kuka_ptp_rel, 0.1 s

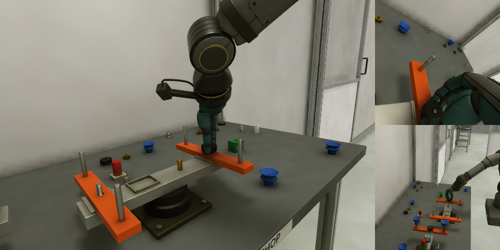R joints -48 17 -21 109 -38 52 99, 471 118 94, 0 2 -100, 67 -75 -1, 24, tips 13 21 104, 18 57 105, 3 58 105. Torso joints 519. Base. Camera 159 423 247, 76 -61 -23, -64 -77 -6

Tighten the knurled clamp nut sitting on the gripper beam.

PTP_REL {A1 1.11, A2 4.54, A3 -0.62, A4 -6.43, A5 4.93, A6 7.39, A7 5.78}
GRIP(9.0)
